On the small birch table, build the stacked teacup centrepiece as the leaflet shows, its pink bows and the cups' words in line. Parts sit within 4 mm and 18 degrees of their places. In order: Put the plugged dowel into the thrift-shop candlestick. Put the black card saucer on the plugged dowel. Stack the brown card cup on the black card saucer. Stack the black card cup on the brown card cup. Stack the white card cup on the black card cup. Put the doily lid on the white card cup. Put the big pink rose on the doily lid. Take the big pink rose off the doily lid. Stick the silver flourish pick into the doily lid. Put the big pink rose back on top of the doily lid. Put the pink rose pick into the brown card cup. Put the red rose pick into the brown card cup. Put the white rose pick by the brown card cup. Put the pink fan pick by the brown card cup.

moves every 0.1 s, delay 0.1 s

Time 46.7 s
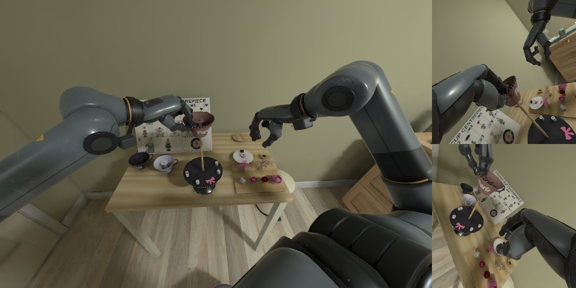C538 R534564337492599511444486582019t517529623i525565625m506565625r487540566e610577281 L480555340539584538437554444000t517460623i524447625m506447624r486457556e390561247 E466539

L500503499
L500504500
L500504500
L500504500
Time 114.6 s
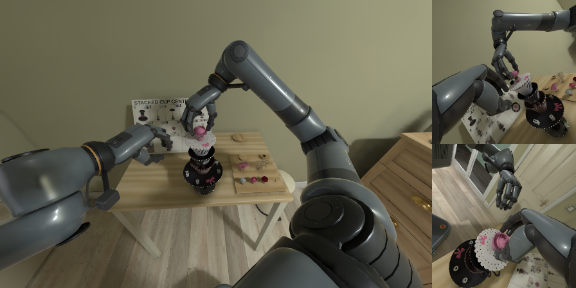C538 R487562350491599495411490455044t516516623i526576625m506577624r487542557e576563328 L464564324526582551463558427019t517471623i525435624m506435624r487460567e377552220 E466539

hold
Ri500501500
hold
hold
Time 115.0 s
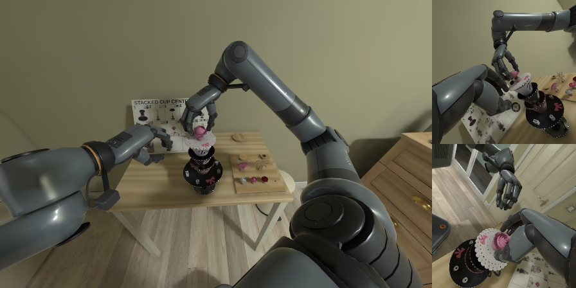C538 R487562350491599495411490455046t516516624i526578625m506578625r487542557e576563328 L464564324526582551463558427019t517471623i525435624m506435624r487460567e377552219 E466539

R500499500 L499500501
R501496500 L495500506
R501491500 L490500514
R501484501 L483501525
R502479502499501500500i500499500 L479502534
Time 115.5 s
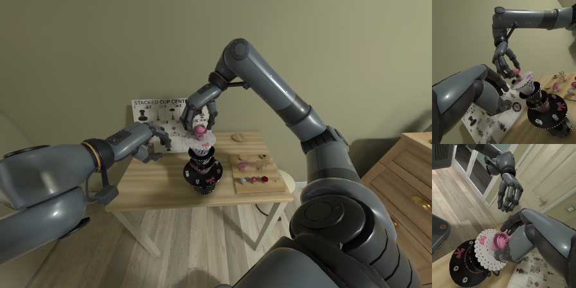C538 R487559350491599495411490455046t516516624i526578625m506578625r487542557e575562329 L461564328526582551462558427019t517471623i525435624m506435624r487460567e378551221 E466539

R506476505498505501500e501487501 L481504541
R511475509496509502500t501502500i500498500m500498500r500498510e506487498 L487506544500499500500
R517479512493512503500t501506500i500497500m500497500r500499509e512491494 L491507544
R521486513492514504500t501512498i500494499m500495499r500500505e517496490 L492507543500499500500
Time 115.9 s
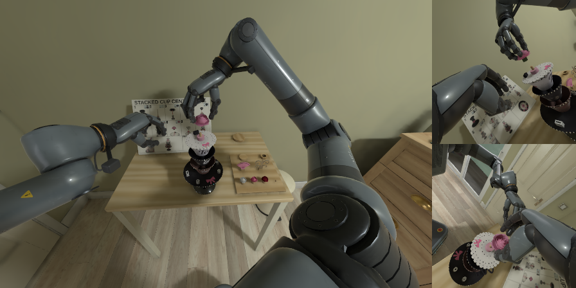C538 R491548353488599492408486464045t516516624i526577625m506577625r487540562e578557328 L454567347526582551463557427019t517471623i525435624m506435624r487460567e381549233 E466539

R523500511492515504500t501517497i499492498m500493498r500500497 L493506533
R524511509492516503500t501515497r500500497 L496504522
R525518506492516503500t501515497i499491499m500492498r500500497 L498502510
R526522505492516503500r500500497
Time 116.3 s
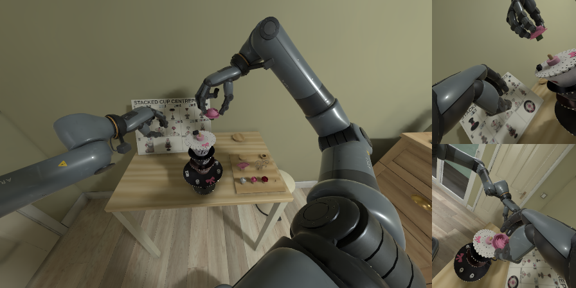C538 R500550357480596483403478489040t516519623i526576624m506576624r487540562e589560320 L452569359526582551463557427019t517471623i525435624m506435624r487460567e385548240 E466539

R526524506492515503500
R526524506492515503500r500501497
R526524506492515503500
R526524506492516503500
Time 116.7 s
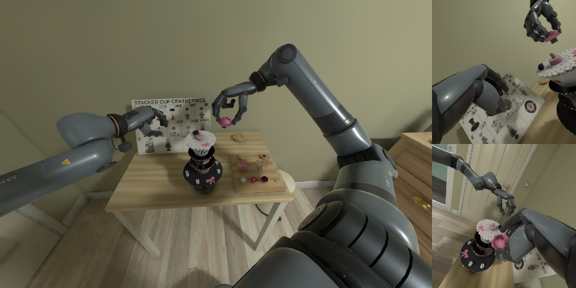C538 R512560360469592478405472515040t516519623i526575625m506576624r487541558e598571308 L451569360526582551463557427019t517471623i525435624m506435624r487460567e385548240 E466539

R526523506492515503500r500501499
R526523505492515503500
R525524505491515503500
R525524506492515503500
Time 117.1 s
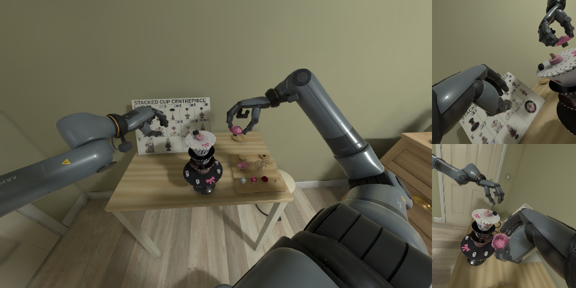C538 R523570362458587475414471541040t516519623i526575625m506576624r487542557e602581297 L451569360526582551463557427019t517471623i525435624m506435624r487460567e384549240 E466539

R526524506492515503500
R526523505492516503500
R526523505492516503500
R525524505492515503500e505508474
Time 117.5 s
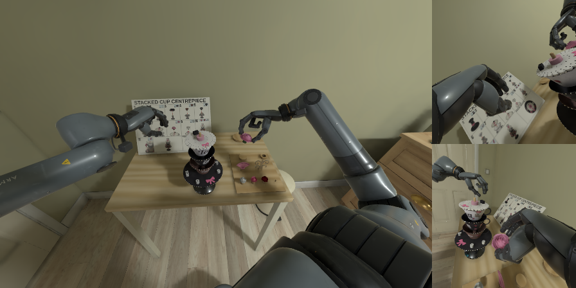C538 R534581365448582475428473564040t516519623i526575625m506576624r487542557e604588285 L451569360526582551463557427019t517471623i525435624m506435624r487460567e384549240 E466539

R525525505492515503500
R526524505492516503500
R526524505492516503500
R526523505492515503500
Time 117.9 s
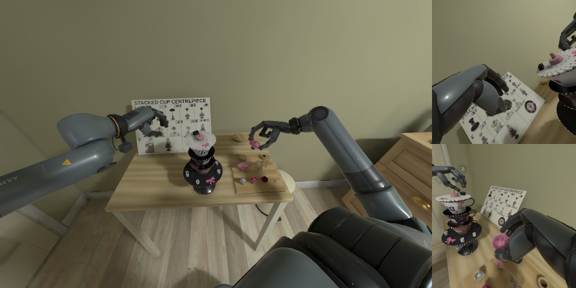C538 R545592367438575479447479582040t516519623i526575625m506576624r487542557e605591274 L451569360526582551463557427019t517471623i525435624m506435624r487460567e384549240 E466539

R526523505492515503500
R525524505492516504500
R525524504492516504500
R525523504492516503500
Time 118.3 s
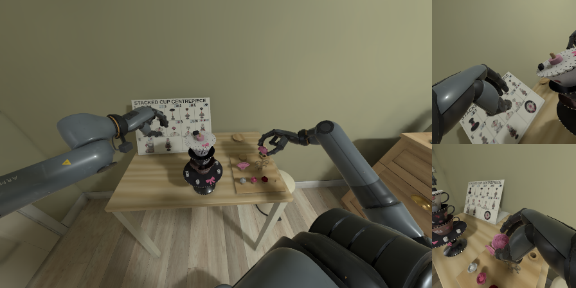C538 R556602370429569486469488594040t516519623i526575625m506576624r487542557e605594266 L451569360526582551463557427019t517471623i525435624m506435624r487460567e384549240 E466539

R524522504492515503500
R522520504493513503500
R517516503495510502500
R510510502497507501500t503515498r500501499
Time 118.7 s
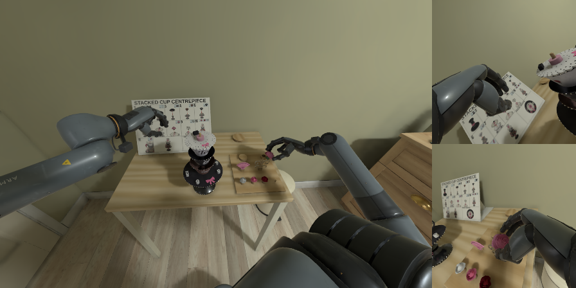C538 R566611372424564494490498599040t516519623i526575625m506576624r487542557e604595261 L451569360526582551463557427019t517471623i525435624m506435624r487460567e384549240 E466539

R504505501
R501501500
hold
hold
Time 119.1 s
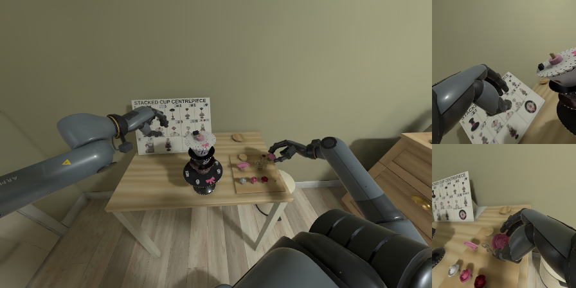C538 R568613372423564496494500600040t517519624i526575625m506576624r486543556e604596261 L451569360526582551463557427019t517471623i525435624m506435624r487460567e385549240 E466539

R495506500500500499500t502526493i499487497m500488497r500499501
R489513500t504540486i498480495m500481494e500500498
R485516499t504541485i498479495
R483518498499500500500t505542484i498478494m500479493
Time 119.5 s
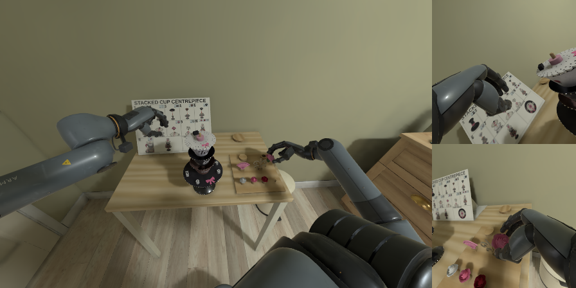C538 R566616373424564497495499600038t517520623i526574624m506575624r487542557e604596261 L451569360525582551463557427019t517471623i525435624m506435624r487460567e384549240 E466539

R483517498
R487510501i499487497m500476492r500501499 L498501502
R495503500t502514495i499490498m500490498
Rt498477510i501509504m500511507r500500502 L501498499
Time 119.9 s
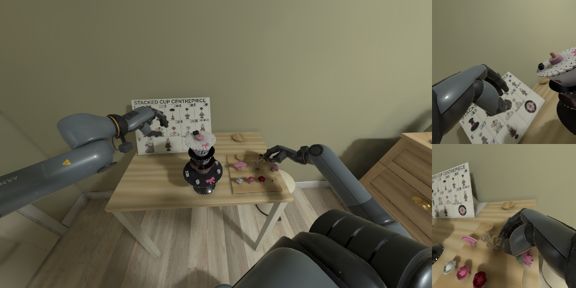C538 R560621372424564496495500600000t519552613i525560622m506555618r486543557e603597260 L451569360526582551463557427019t517471623i525435624m506435624r487460567e385549239 E466539

Ri500505503m500510506r500498508
Rm500510505
Rt498483504i500501500
R500500500500500500500t497486503r500499504
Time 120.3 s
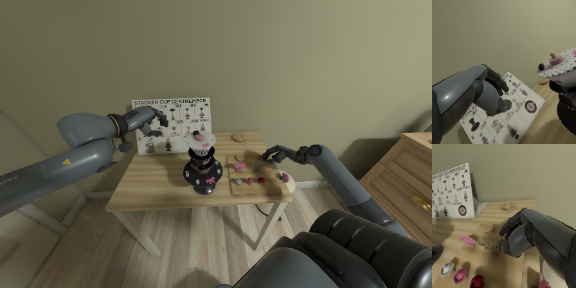C538 R560621372424564496495500600011t519537622i525565625m506565624r487541564e603597260 L451569360526582551463557427019t517471623i525435624m506435624r487460567e385549240 E466539

R500500499t497485503
Rt497485502
Rt497487502
Rt497488501
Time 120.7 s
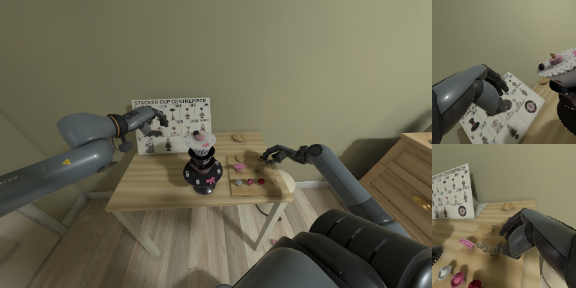C538 R561620373423564496495500600019t518530623i525565625m506565625r487540567e603597260 L451569360526582551463557427019t517471623i525435624m506435624r487460567e385549240 E466539

Rt497489501
Rt497489501
hold
R503499498t497491501
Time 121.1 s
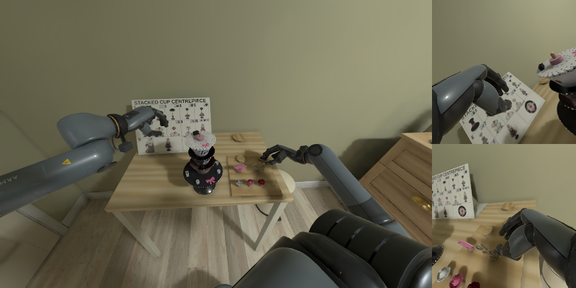C538 R561620373423564497495500600021t518527623i525565625m506565625r487540567e603597260 L451569360526582551463557427019t517471623i525435624m506435624r487460567e385549240 E466539

R508495497
R513489497500499500500t497493501
R516484499t501505500
R514485500t502508499
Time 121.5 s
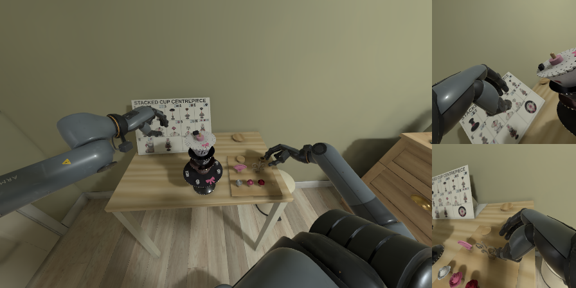C538 R565617372423564496494500600030t514519624i525565625m506565625r487540567e604596260 L451569360526582551463557427019t517471623i525435624m506435624r487460567e385549240 E466539

R509488501t502508499 L499500500
R504493501
hold
hold
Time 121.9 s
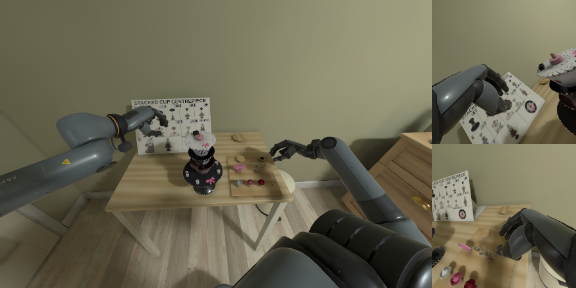C538 R568613372423564496494500600021t516527624i525565625m506565625r487540567e604595261 L451569360526582551463557427019t517471623i525435624m506435624r487460567e384548240 E466539

hold
hold
hold
hold
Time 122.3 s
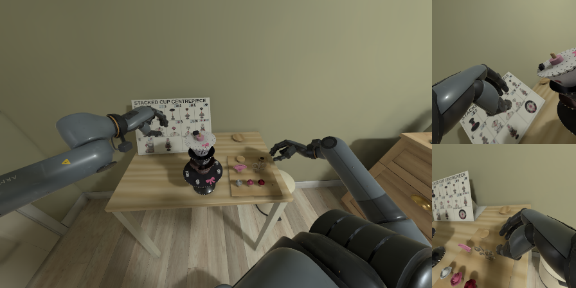C538 R568613372423564496494500600021t516528624i525565625m506565625r487540567e604595261 L451569360526582551463557427019t517471623i525435624m506435624r487460567e384548240 E466539

R501500499 L501500500
hold
hold
hold
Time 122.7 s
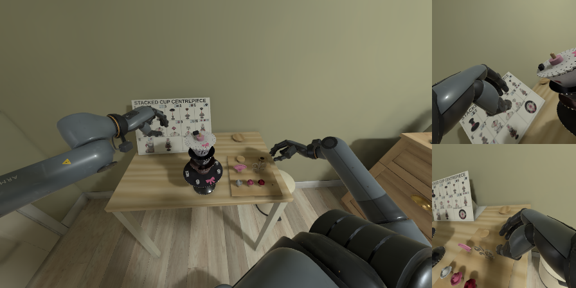C538 R568613372423564496494500600021t516528624i525565625m506565625r487540567e604595260 L452569360526582551463557427019t517471623i525435624m506435624r487460567e385549240 E466539

hold
hold
hold
hold
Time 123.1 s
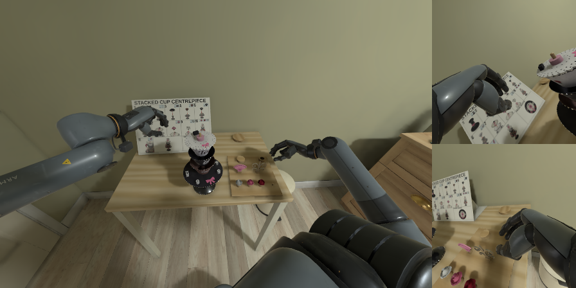C538 R568613372423564496494500600021t516528624i525565625m506565625r487540567e604595260 L452569360526582551463557427019t517471623i525435624m506435624r487460567e385549240 E466539

hold
R496499496500501500500
R492499491500502500500 L499499500
R490500488500502500500
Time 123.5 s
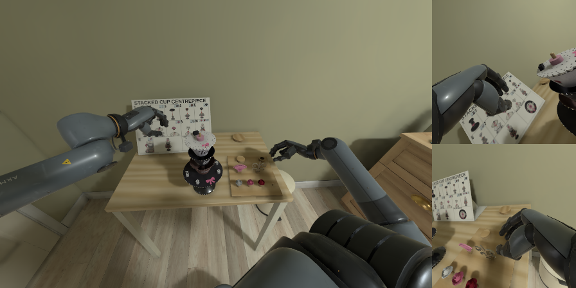C538 R567613370423564497496500600021t516528624i525565625m506565625r487540567e604595258 L451569360526582551463557427019t517471623i525435624m506435624r487460567e385548240 E466539

R491499489500502500500
R495499493
hold
R500500500500500500500
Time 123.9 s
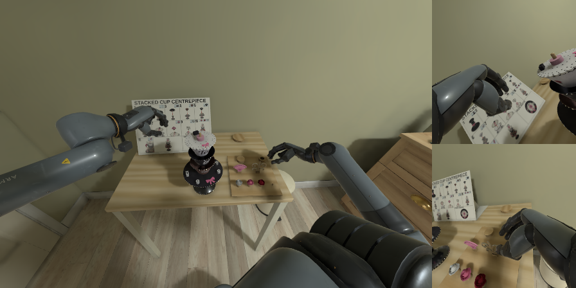C538 R564612367423564498498500600021t516528624i525565625m506565625r487540567e604595254 L451569360526582551463557427019t517471623i525435624m506435624r487460567e385548240 E466539

hold
R499501500
R496504500
R493508500
R490512500
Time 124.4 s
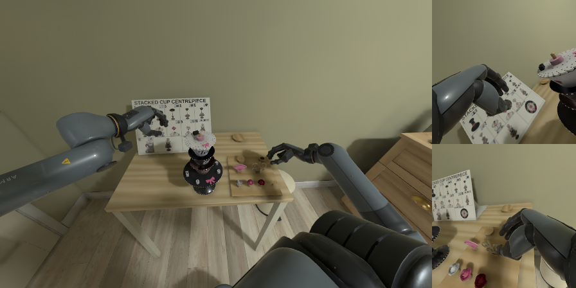C538 R563614367423564498498500600021t516528624i525565625m506565625r487540567e603596254 L451569360526582551463557427019t517471623i525435624m506435624r487460567e385548240 E466539

R487515500
R487514500
R489510500
R492506500
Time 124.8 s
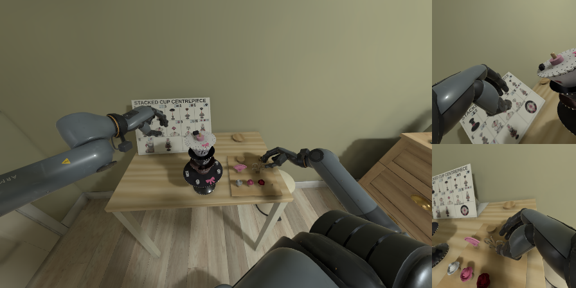C538 R557620367423564498498500600021t516528624i525565625m506565625r487540567e602598254 L451569360526582551463557427019t517471623i525435624m506435624r487460567e385548240 E466539

R495504500
R498502500
hold
hold
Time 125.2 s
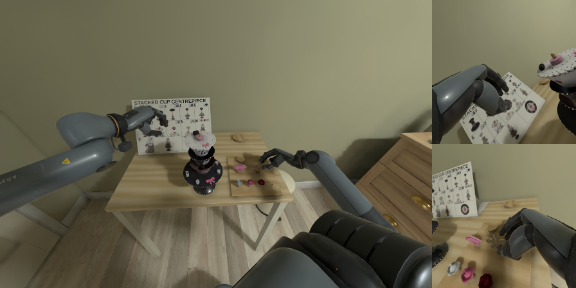C538 R556621367423564498498500600021t516528624i525565625m506565625r487540567e602598254 L451569360526582551463557427019t517471623i525435624m506435624r487460567e385548240 E466539

Rt500504500i500496500m500494500
hold
Rt500504500i500495500m500494500
Rt500504500i500495500m500494500
Rt500504500i500495500m500494500
